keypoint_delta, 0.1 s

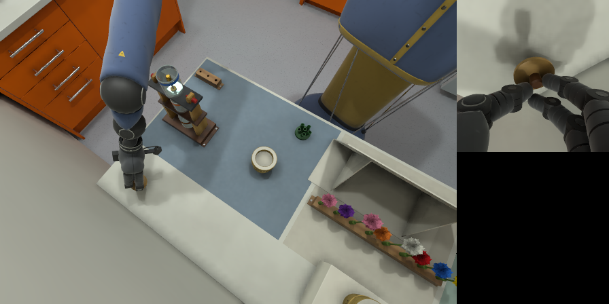R -354 717 155, -33 88 -34, 35 -23 -91, 1, tips 0 -11 176, 15 21 178, -15 4 177. Base. Camera 782, -4 94 33, 100 4 0

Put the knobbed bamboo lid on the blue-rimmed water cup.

R501486501499498496497500504t500503499i500495498m500500500 B500500500
